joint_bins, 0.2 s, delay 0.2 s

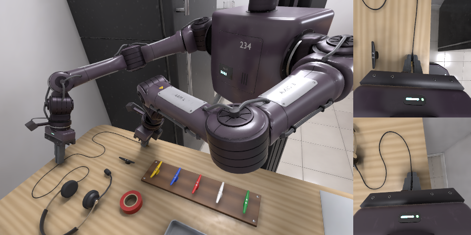R joints 74 33 -68 48 -64 -10 -114, 720 -263 15, 39 22 -89, 48 -88 0, 2. L joints 83 6 -95 96 -62 -19 -67, 422 -155 15, 20 -37 -91, -88 -48 0, 5. Torso joints 638. Base. Camera 563 391 514, -38 -72 -58, -85 52 -8

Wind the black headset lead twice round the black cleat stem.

128 128 128 128 128 128 128 13 130 140 130 135 128 132 124 0 128 128 128 128
